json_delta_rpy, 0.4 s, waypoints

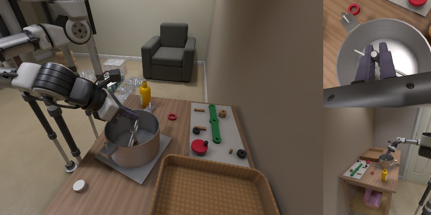R 636 -141 159, 33 63 -70, 89 -46 1, 9. Base. Camera 901 -421 463, -40 70 -59, 87 50 0

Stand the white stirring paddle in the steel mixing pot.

{"arm": {"position": {"x": -0.6, "y": -0.7, "z": -2.8}, "grip": 0.40}}
